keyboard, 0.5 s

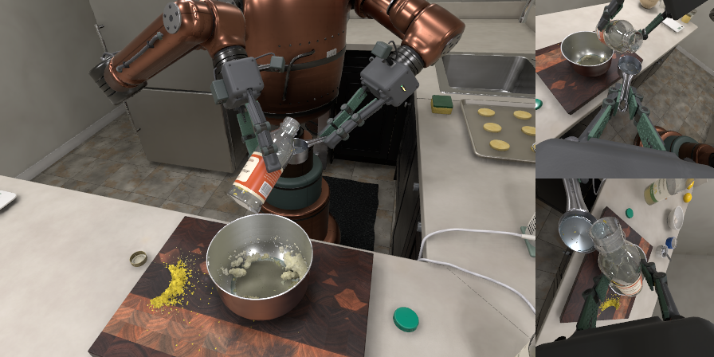R -30 349 491, 26 78 -57, 35 -63 -70, 64. L 109 357 587, -73 64 -22, -29 0 96, 16. Camera 595, -4 62 78, 100 7 0

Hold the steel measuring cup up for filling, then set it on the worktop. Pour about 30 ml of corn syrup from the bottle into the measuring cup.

R> d1 f1 w1 i2 l1 x6 L> x16
